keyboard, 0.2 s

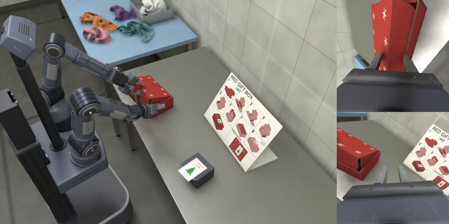R -83 1173 1161, 64 43 64, 77 -43 -48, 30. L -209 1225 1349, 50 79 37, -64 62 -46, 60. Base. Camera 2127, -2 72 69, 100 3 0

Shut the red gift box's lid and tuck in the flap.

R> k6 q3 l5 L> a3 s2 k5 j6 x1
